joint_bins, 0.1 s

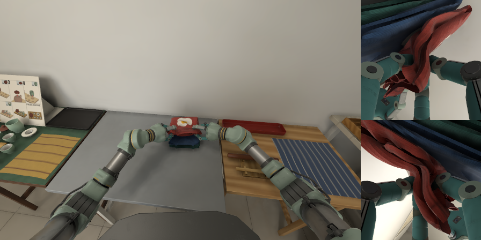R joints 39 28 -41 75 -101 41 25, 664 -97 81, 57 73 -37, -80 59 -7, 5, tips 0 -11 144, 11 5 144, -8 3 143. L joints 34 16 -33 84 -144 49 50, 658 24 86, 64 -63 -43, 73 67 12, 9, tips 0 12 145, 12 -7 146, -11 -4 145. Torso joints 402. Base. Camera 110 -3 644, 74 -2 -67, -3 -100 0

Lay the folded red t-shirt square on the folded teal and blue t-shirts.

129 128 128 128 127 128 129 27 128 122 130 134 132 131 121 132 131 129 128 128 129 127 129 129 48 128 131 128 130 126 128 124 126 129 128 128 128 128
